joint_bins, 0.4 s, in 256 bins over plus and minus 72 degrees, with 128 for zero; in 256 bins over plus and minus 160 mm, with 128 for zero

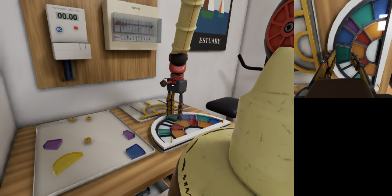R joints 47 24 38 85 0 33 62, 417 -420 51, 0 0 -100, -94 34 0, 52. Torso joints 292. Base. Camera 92 251 361, 57 -76 -30, -80 -60 0

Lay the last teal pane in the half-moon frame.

128 129 128 127 128 127 128 92 128 128 128 128
